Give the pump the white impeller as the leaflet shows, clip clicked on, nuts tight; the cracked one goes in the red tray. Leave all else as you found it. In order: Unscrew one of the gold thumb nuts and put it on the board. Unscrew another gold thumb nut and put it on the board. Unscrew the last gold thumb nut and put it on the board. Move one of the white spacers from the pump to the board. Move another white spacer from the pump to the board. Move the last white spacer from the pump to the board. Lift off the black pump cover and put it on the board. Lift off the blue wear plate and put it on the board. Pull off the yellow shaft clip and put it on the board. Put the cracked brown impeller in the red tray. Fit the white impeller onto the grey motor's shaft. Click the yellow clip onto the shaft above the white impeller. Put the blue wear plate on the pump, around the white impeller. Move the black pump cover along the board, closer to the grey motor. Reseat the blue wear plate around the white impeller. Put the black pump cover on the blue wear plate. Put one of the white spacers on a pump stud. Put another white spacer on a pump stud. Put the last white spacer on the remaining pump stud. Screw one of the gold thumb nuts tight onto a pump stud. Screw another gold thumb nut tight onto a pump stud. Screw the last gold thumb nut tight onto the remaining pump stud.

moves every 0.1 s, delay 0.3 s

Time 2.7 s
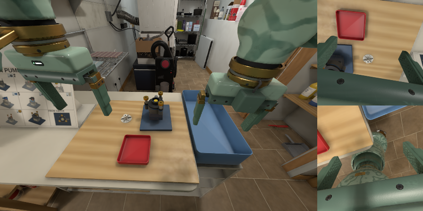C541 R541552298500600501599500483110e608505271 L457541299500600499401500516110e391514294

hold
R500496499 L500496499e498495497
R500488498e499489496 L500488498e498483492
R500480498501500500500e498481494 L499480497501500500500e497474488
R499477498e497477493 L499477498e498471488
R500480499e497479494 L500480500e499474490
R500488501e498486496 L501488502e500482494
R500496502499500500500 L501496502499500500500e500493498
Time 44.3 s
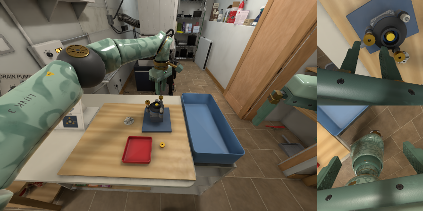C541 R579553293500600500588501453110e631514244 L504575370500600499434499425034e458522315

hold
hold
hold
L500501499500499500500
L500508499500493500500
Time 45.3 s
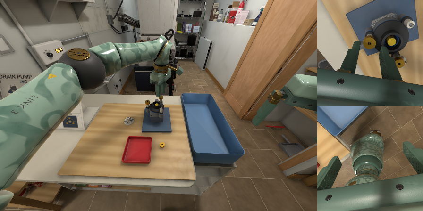C541 R579553293500600500588501453110e631514244 L505581370500600500448499415034e457524315

L500504500500496499500
L500501499
L500501499500500500500
L500501499500497500500
L499501499500485500500
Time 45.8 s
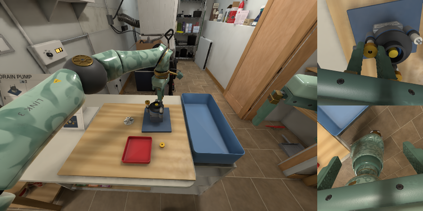C541 R579553293500600501588501453110e631514244 L505585370500600500462500407022e457527316

L499501499500470500500
L499501499500454499500
L500501499501444499500
L500501499501440499500
L500501499501440499500
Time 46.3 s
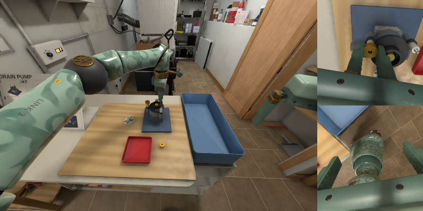C541 R579553293500600500588501453110e631514244 L505585370500600500502500400022e457527316

L499501499501440499500
L499501499501440499500
L499501499501439500500
L499501499500439500500
L499501499500439499500e499507502
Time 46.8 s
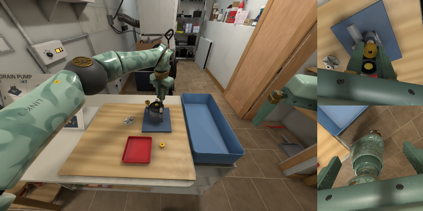C541 R579553293500600500588501453110e631514244 L505585370500600500590500456022e456528316

L499501499501440499500
L499501499501440499500
L499501499500439499500
L499501499500439499500
L499501499501439499500
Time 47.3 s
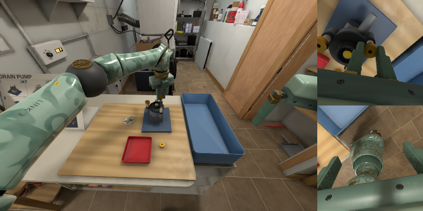C541 R579553293500600500588501453110e631514244 L505585370500600500579500561022e456530317

L499501499501439499500
L499501499501440499500
L499501499500440499500
L499501498501441499500
L499501498501448499500
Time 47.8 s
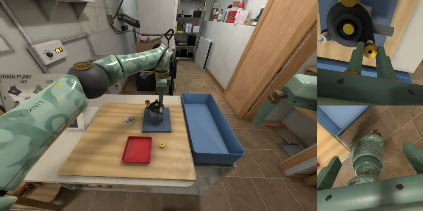C541 R579553293500600500588501453110e631514244 L505585370500600500481500598022e456531317

L499501498500459499500
L499501498500477500500
L499501498500492500500
hold
hold
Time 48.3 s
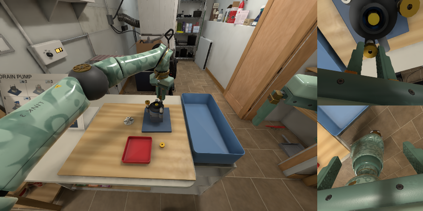C541 R579553293500600500588501453110e631514244 L505585370500600500417500555022e455533317

L500499499
hold
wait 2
L499499499500500500510
L499499499500500500509
hold
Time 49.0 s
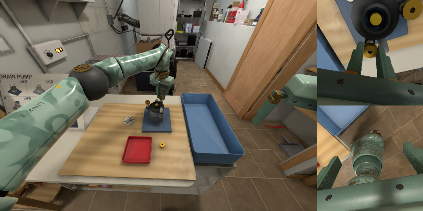C541 R579553293500600500588501453110e631514244 L505585370500600500415500553022e456533317

hold
L500500500500501500500
L500500499500512500500
L500501499499528501500
L499500500499543501500
L500500500499554501500
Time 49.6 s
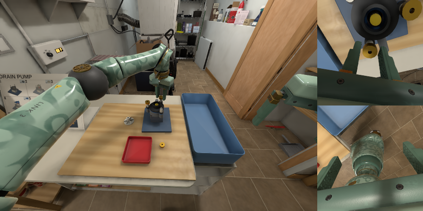C541 R579553293500600500588501453110e631514244 L505585370500600500415500553031e456533317

L500499499500560500500
L500499499500561500500
L499499499500561501500
L500500500499561501500
L500499500499561501500
